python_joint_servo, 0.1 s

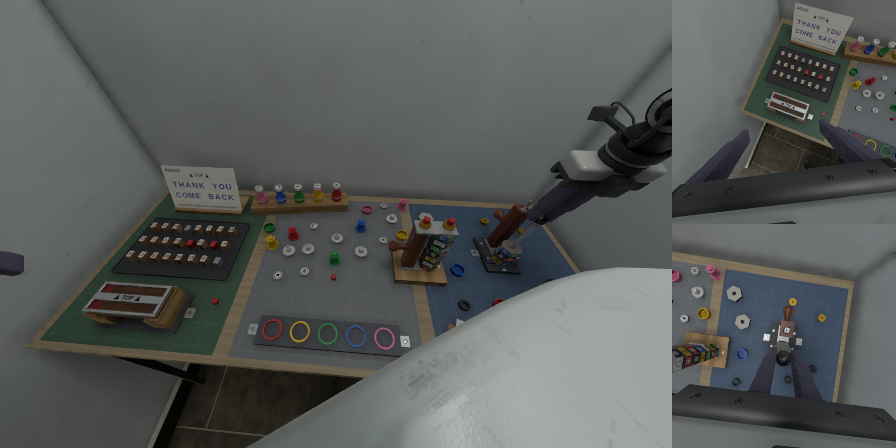R joints 108 117 -94 110 -99 93 22, 267 -611 995, 17 -11 -98, -49 -87 1, 27. L joints 145 71 -119 121 -80 87 47, 428 321 1138, 37 0 -93, 0 -100 0, 128. Torso joints 393. Base. Head -25 48. Camera 141 -33 1360, 61 -28 -74, -42 -91 0
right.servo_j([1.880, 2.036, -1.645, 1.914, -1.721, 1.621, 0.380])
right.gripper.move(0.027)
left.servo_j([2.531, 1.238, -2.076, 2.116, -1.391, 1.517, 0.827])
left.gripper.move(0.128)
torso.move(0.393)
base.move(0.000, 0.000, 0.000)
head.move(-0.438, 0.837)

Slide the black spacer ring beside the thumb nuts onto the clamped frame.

right.servo_j([1.869, 2.048, -1.689, 1.922, -1.735, 1.568, 0.383])
right.gripper.move(0.000)
left.servo_j([2.533, 1.236, -2.074, 2.114, -1.388, 1.519, 0.826])
torso.move(0.392)
head.move(-0.437, 0.837)
